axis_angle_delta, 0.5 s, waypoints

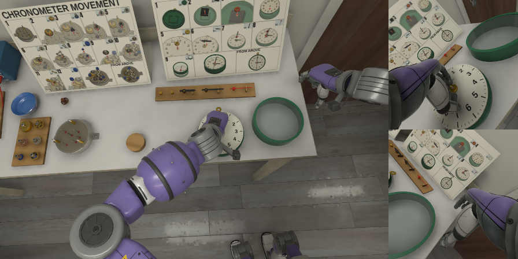R 561 -199 103, 0 0 -100, 99 13 0, 56, tips 15 -2 125, 15 95 125, 6 44 74, -10 40 66. L 533 96 25, 0 0 -100, -87 50 1, 15, tips 17 -25 106, 18 -68 108, 6 -44 74, -10 -40 66. Base. Camera 300 179 777, 33 0 -94, -24 -97 -8

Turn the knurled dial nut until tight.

right position: 0.0 0.0 -0.1; gripper: 5.6; index: 0.0 0.1 0.0; middle: 0.0 0.0 -0.1; ring: 0.0 0.0 0.0
left position: 0.0 0.1 -0.1; rotation: 0.00 -0.02 1.00 38.9; gripper: 0.8; thumb: 0.1 -0.5 0.0; index: 0.0 0.5 0.0; middle: 0.0 0.0 0.0; ring: 0.0 0.0 0.0
